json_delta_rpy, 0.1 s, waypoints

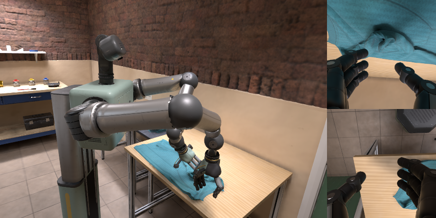R 530 -85 151, 0 0 -100, -74 67 0, 56, tips 0 -38 145, 23 36 147, 0 36 147, -23 36 147. L 473 174 105, 43 42 -80, -71 71 0, 47, tips 0 33 145, 23 -32 147, 0 -32 147, -23 -32 147. Base. Camera 406 -832 737, -11 95 -30, 99 12 4

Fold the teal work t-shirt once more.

{"right": {"position": {"x": -4.4, "y": 6.8, "z": -0.2}, "rotation": {"roll": 0.0, "pitch": 0.1, "yaw": 9.1}, "grip": 0.47, "thumb": {"thumb_x": 0.0, "thumb_y": -1.3, "thumb_z": 0.0}, "index": {"index_x": 0.0, "index_y": 1.7, "index_z": 0.0}, "middle": {"middle_x": 0.0, "middle_y": 1.7, "middle_z": 0.0}, "ring": {"ring_x": 0.0, "ring_y": 1.7, "ring_z": 0.0}}, "left": {"position": {"x": 4.5, "y": -2.7, "z": 15.6}, "rotation": {"roll": -4.7, "pitch": 3.4, "yaw": 2.2}, "grip": 0.40, "thumb": {"thumb_x": 0.0, "thumb_y": 0.7, "thumb_z": 0.0}, "index": {"index_x": 0.0, "index_y": -1.8, "index_z": 0.0}, "middle": {"middle_x": 0.0, "middle_y": -1.2, "middle_z": 0.0}, "ring": {"ring_x": 0.0, "ring_y": -1.2, "ring_z": 0.0}}, "base": {"forward": -0.2, "left": -0.1, "turn_left": 0.0}}
